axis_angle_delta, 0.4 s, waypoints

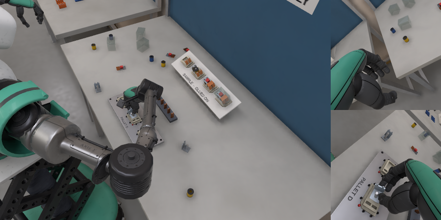R 382 -212 57, -4 1 -100, 24 97 0, 9, tips 15 36 123, 23 62 125, 6 60 124, -10 41 60, -21 40 55. L 376 412 186, 1 0 -100, -97 26 -1, 39, tips 15 -20 124, 21 -74 125, 4 -74 125, -12 -75 122, -28 -77 109. Base. Camera -35 -720 846, 49 40 -77, 65 -76 2

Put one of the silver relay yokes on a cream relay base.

right position: 0.0 0.0 -0.2; gripper: 3.3; thumb: 0.0 -1.4 0.2; index: 0.0 1.0 0.1; middle: 0.0 1.1 0.1; ring: 0.0 -0.1 0.4; little: 0.0 0.0 0.2
left position: 0.0 0.0 0.0; gripper: 4.0; thumb: 0.0 0.0 0.0; index: 0.0 0.0 0.0; middle: 0.0 -0.1 0.0; ring: 0.0 0.0 0.0; little: 0.0 0.0 0.0
